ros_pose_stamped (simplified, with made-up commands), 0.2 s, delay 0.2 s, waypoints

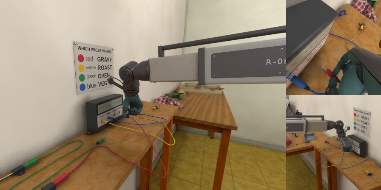R 695 159 38, 1 31 -95, 44 -85 -27, 0, tips 17 37 104, 19 58 103, 7 33 70, -8 29 64, -17 31 56. Base. Camera 180 510 293, 74 -64 -22, -65 -76 3
pose: {position: {x: 0.6946, y: 0.1591, z: 0.0376}, orientation: {x: -0.962, y: -0.224, z: -0.042, w: 0.150}}
gripper: {position: 0.0000}
thumb: {thumb_x: 0.0175, thumb_y: 0.0370, thumb_z: 0.1037}
index: {index_x: 0.0190, index_y: 0.0577, index_z: 0.1033}
middle: {middle_x: 0.0069, middle_y: 0.0325, middle_z: 0.0696}
ring: {ring_x: -0.0077, ring_y: 0.0289, ring_z: 0.0640}
little: {little_x: -0.0170, little_y: 0.0313, little_z: 0.0562}
base: {forward: 0.0000, left: 0.0000, turn_left: 0.000}

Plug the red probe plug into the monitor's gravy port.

pose: {position: {x: 0.7202, y: 0.1704, z: 0.0334}, orientation: {x: -0.947, y: -0.277, z: -0.053, w: 0.157}}
gripper: {position: 0.0004}
thumb: {thumb_x: 0.0179, thumb_y: 0.0423, thumb_z: 0.1010}
index: {index_x: 0.0200, index_y: 0.0525, index_z: 0.1001}
middle: {middle_x: 0.0068, middle_y: 0.0327, middle_z: 0.0695}
ring: {ring_x: -0.0078, ring_y: 0.0291, ring_z: 0.0627}
little: {little_x: -0.0165, little_y: 0.0313, little_z: 0.0568}
base: {forward: 0.0001, left: 0.0000, turn_left: 0.000}
